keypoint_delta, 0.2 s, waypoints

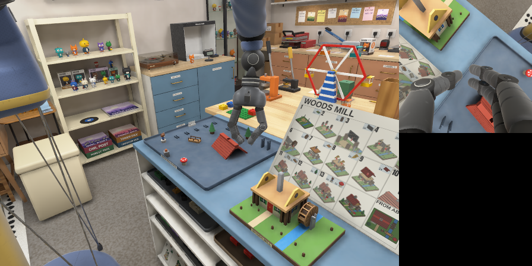R 136 402 784, -12 95 -28, -94 -2 33, 12, tips 0 -18 176, 15 16 178, -15 16 178. Camera 544, -3 43 90, 100 7 0

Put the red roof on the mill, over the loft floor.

R477498543525507528512507514t500500500i500500500m500500500
